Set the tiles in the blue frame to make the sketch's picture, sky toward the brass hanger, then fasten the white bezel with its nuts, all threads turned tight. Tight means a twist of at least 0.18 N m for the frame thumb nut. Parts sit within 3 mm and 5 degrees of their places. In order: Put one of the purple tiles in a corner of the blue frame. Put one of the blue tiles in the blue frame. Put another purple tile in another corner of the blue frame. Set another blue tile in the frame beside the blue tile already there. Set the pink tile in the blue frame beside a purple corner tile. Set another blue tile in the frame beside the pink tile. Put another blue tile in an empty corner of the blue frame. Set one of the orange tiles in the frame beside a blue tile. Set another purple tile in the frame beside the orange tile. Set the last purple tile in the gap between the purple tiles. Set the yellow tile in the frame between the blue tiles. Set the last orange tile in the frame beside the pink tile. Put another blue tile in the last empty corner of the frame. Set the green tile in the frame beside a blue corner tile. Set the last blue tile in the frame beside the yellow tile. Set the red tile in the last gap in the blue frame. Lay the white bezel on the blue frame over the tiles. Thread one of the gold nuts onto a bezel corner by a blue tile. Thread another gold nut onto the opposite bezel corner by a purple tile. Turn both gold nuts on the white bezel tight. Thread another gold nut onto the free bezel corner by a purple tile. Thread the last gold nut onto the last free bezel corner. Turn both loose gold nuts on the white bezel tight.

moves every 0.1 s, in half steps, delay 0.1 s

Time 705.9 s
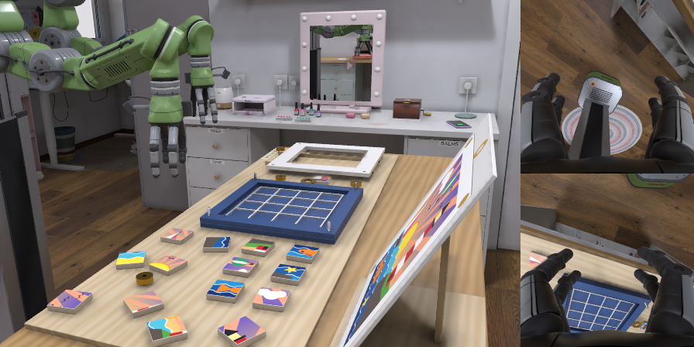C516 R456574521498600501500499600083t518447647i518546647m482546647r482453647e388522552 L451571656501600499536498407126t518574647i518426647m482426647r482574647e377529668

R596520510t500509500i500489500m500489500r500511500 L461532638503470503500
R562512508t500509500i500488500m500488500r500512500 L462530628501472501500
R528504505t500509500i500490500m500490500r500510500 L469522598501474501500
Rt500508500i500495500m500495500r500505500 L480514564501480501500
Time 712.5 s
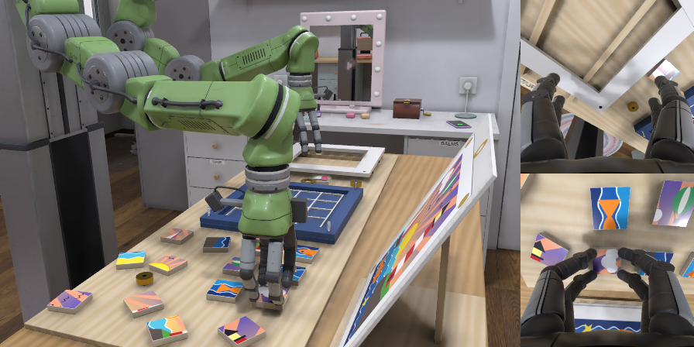C516 R501589419500600500528500596028t518479646i518523646m482523646r482476647e441521469 L524578585500600500531500405126t518574647i518426647m482426647r482574647e449532597

R499458521500476500500t500512496i500481494m500481494r500520493
R498464545500450500500t500511496i500482494m500482494
R497468583501424501500i500483494m500483494r500518493
R497470615500408503500t500510497i500484495m500484495r500517495
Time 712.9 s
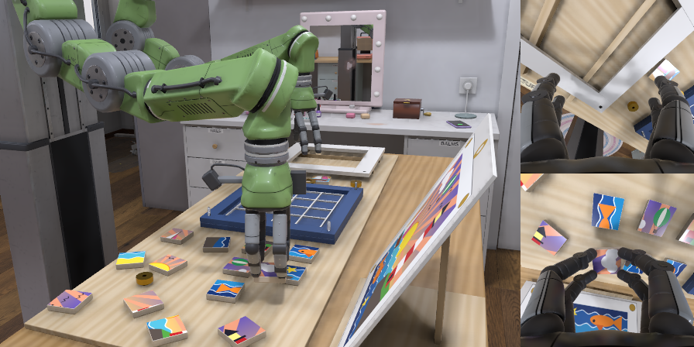C516 R501581428501600500495500600027t518479646i518523646m482523647r482476647e439523475 L524578585500600500531500405126t518574647i518426647m482426647r482574647e449532597

R499480636500400503500t500509497i500485495m500485495r500516495
R499492644501398501500t500508497i500486495m500486495r500515495
R498498649501398501500m500487495
R498500649501396501500i500487496m500487496r500514496
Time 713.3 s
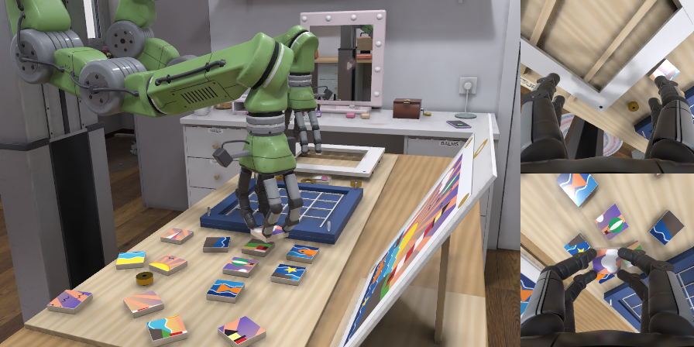C516 R501578458500600499430501571028t518479646i518523646m482522647r482476647e431526491 L524578585500600500531500405126t518574647i518426647m482426647r482574647e449532597

R499500647501396501500t500507498i500488496
R498502646501398501500i500487496e475492554 Le503502500
R498500646501398501500
R496500647501398501500
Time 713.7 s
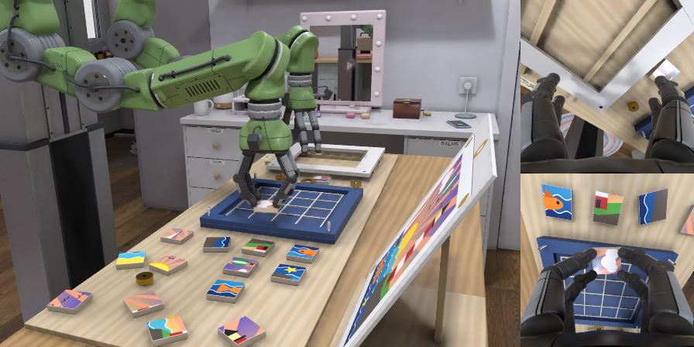C516 R501578488500600499400500504028t518479646i518522646m482522647r482476647e425526503 L524578585500600500531500405126t518574647i518426647m482426647r482574647e449532597

R496500647501398501500
R498502646503398500500
R498514640504398501500i500489497m500489497r500513496
R497526629501400501500
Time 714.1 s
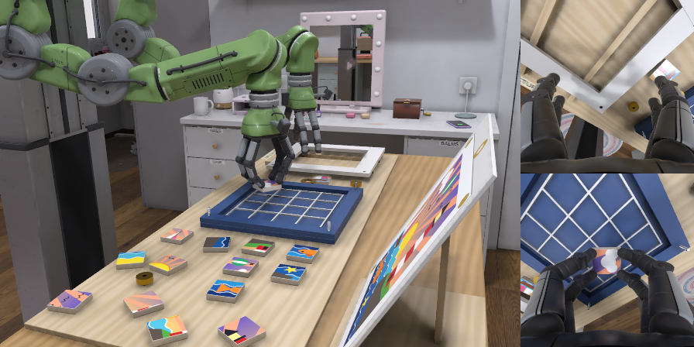C516 R500580518500600499424500435028t518478646i518522646m482522647r482476647e424525512 L524578585500600500531500405126t518574647i518426647m482426647r482574647e449533597

R497526598501414501500t500507498
R499516564503434500500r500512496
R498508531503462500500t500506498i500490497m500490496
Rm500490497
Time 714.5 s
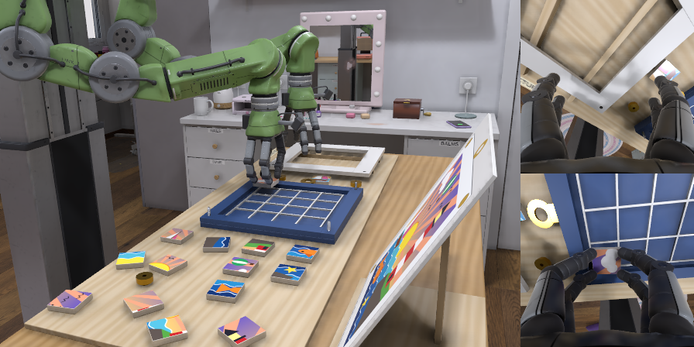C516 R500584533499600499463499407028t518479646i518522647m482522647r482476647e425525516 L524578585500600500531500405126t518574647i518426647m482426647r482574647e449533597

R497500500501498499500t500505498i500491497m500491497r500511497
hold
Rm500490497
R500502494t500506498i500490496r500512496
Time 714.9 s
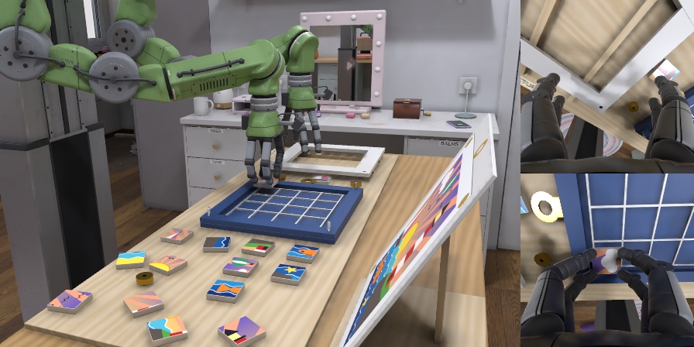C516 R500584533500600500464500407028t518479646i518522646m482522647r482476647e425525516 L524578585500600500531500405126t518574647i518426647m482426647r482574647e449533597

R500504492t500507498i500488496m500488496r500513496
R500504494501500499500r500514496
Rt500508497i500487496r500514495
R497506500
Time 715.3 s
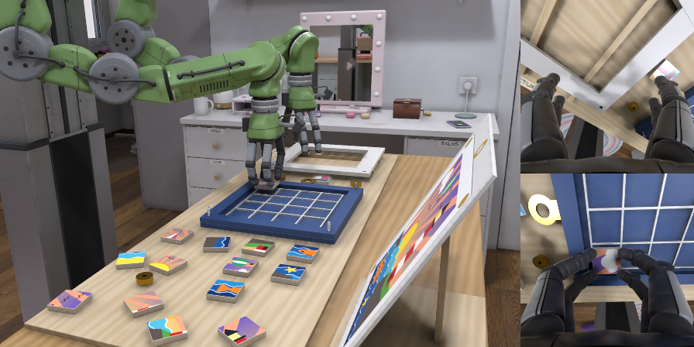C516 R501585533500600500464500407028t518479646i518522646m482522647r482476647e425525516 L524578585500600500531500405126t518574647i518426647m482426647r482574647e449533597

R497514500
R497516500m500487496
R499512499m500487495r500515495
R499506499t500505498i500491497m500491497r500511497
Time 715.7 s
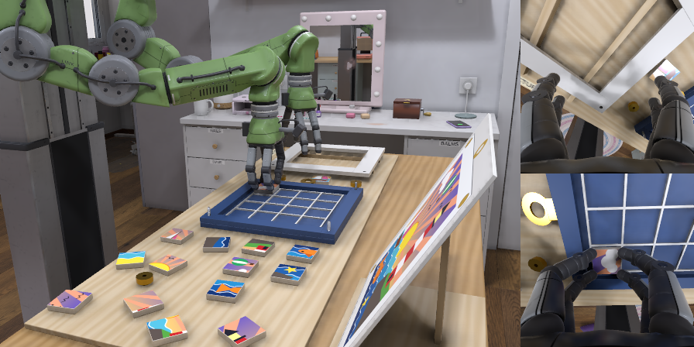C516 R501588533500600500464500407028t518479646i518523646m482523647r482476647e425526516 L524578585500600500531500405126t518574647i518426647m482426647r482574647e449533597

Rt500499500i500499499m500499499r500503499
Rt500494501i500504500m500504500r500497500
R497498500i500505500m500505500r500496500
R497486500t500495501i500506501m500506501
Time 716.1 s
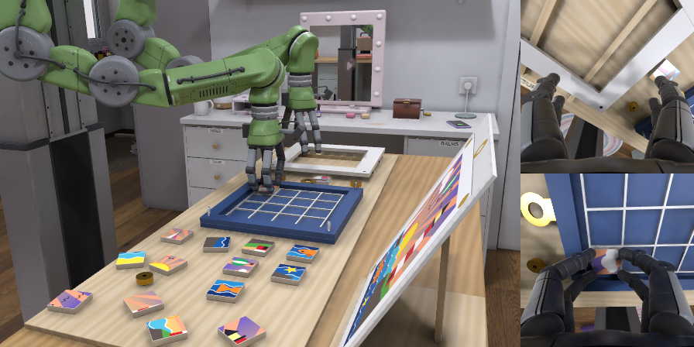C516 R501588533500600500464500407034t518474647i518525646m482525646r482475647e425527516 L524578585500600500531500405126t518574647i518426647m482426647r482574647e449533597

R496474496t500498500i500503500m500503500
R493470482500506500500t500497500i500503500m500503500r500497500
R488470461500512500500
R479470427500516500500i500502500m500502500
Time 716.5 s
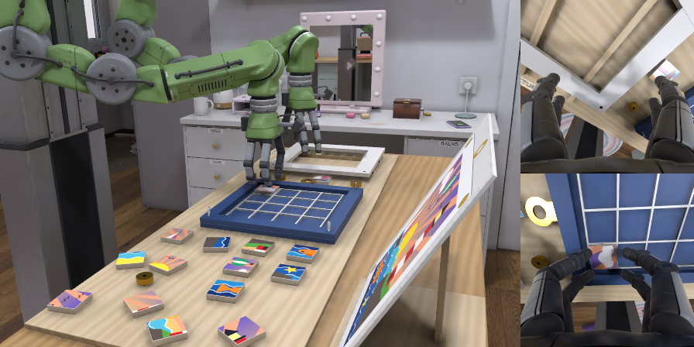C516 R500583529500600500460501408042t518471647i518529646m482529647r482471647e423525514 L524578585500600500531500405126t518574647i518426647m482426647r482574647e449533597

R470472396499518501500
R466482377499520501500
R464492370499522501500
R464500368499522501500
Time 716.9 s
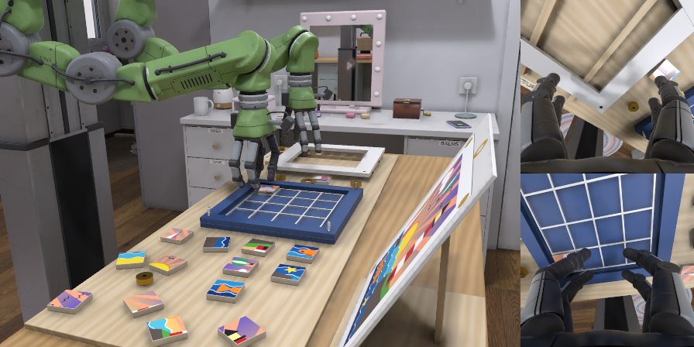C516 R493579505501600501447501415043t518470647i518530646m482530647r482470647e416524508 L524578585500600500531500405126t518574647i518426647m482426647r482574647e449533597

R463500369499522501500
R463500369499522501500
R463500366497522500500
R463500366497520500500
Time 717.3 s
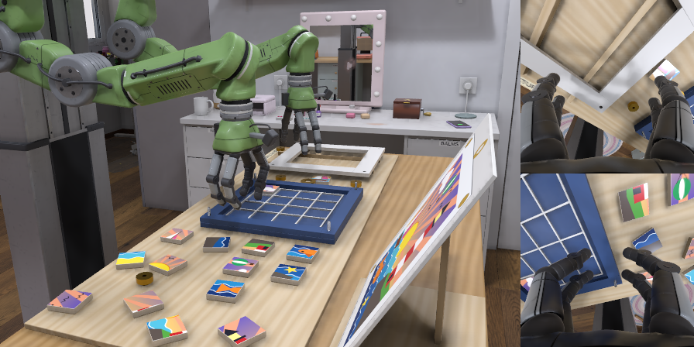C516 R486579477500600501434501425043t518470647i518530646m482530647r482470647e413524502 L524578585500600500531500405126t518574647i518426647m482426647r482574647e449533597

R464500368497520500500
R464498368499522501500
R464498368499522501500
R464500368497522500500
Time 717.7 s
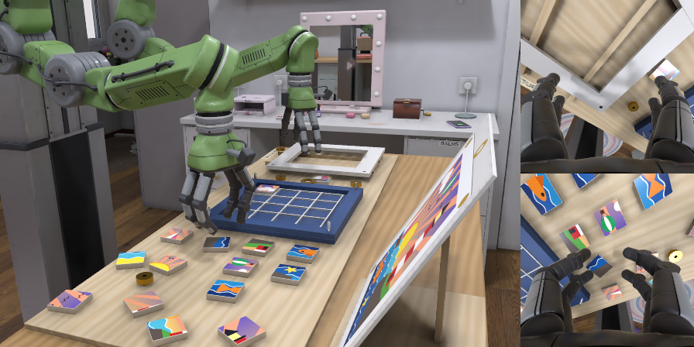C516 R479579449500600501423501436043t518470647i518530646m482530647r482470647e416523493 L524578585500600500531500405126t518574647i518426647m482426647r482574647e449533597

R464500368497522500500
R463498369497522500500
R463500369497520500500
R464512373497520500500
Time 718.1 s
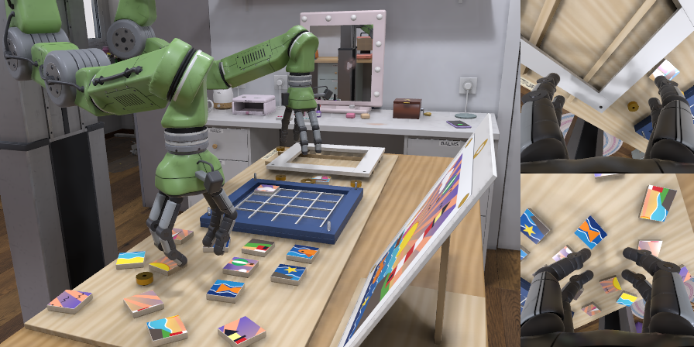C516 R472579422500600501414501449043t518470647i518530646m482530647r482470647e420520479 L524578585500600500531500405126t518574647i518426647m482426647r482574647e449533597

R469522383497520500500
R475522411497518500500
R484514442497514500500
R491506475497508500500
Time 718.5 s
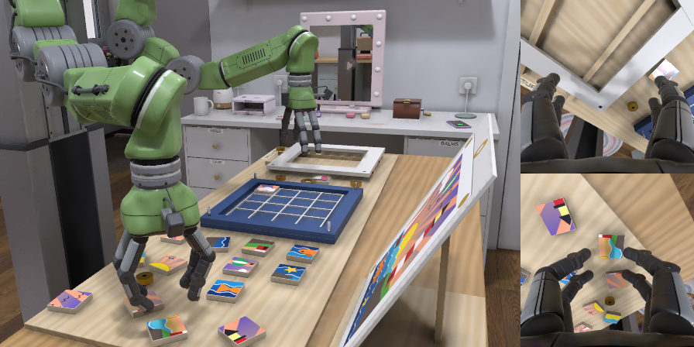C516 R466584402500600501408500460043t518470647i518530646m482530647r482470647e423518465 L524578585500600500531500405126t518574647i518426647m482426647r482574647e449533597

R497498494
hold
R500498503499500499500
hold
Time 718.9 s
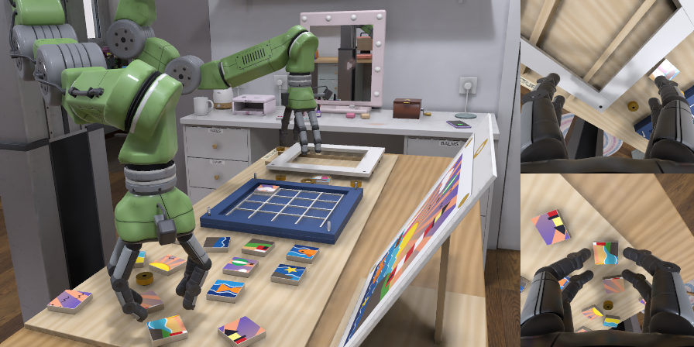C516 R466584401500600500408500461043t518470647i518530646m482530647r482470647e423518465 L523578585500600500531500405126t518574647i518426647m482426647r482574647e449533597

hold
hold
hold
hold
R500498503
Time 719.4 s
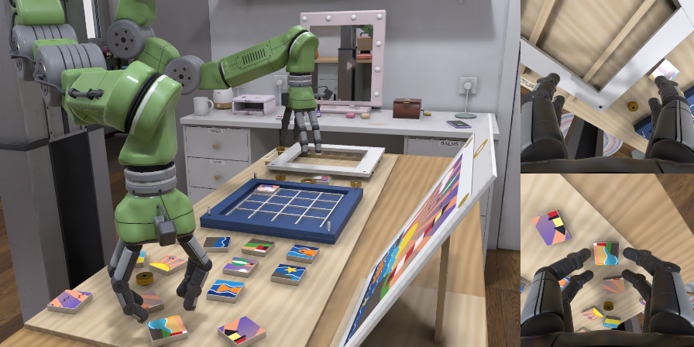C516 R467584401500600500408500461043t518470647i518530646m482530647r482470647e423518465 L523578585500600500531500405126t518574647i518426647m482426647r482574647e449533597

hold
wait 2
R500520500
R500538500
R500536500
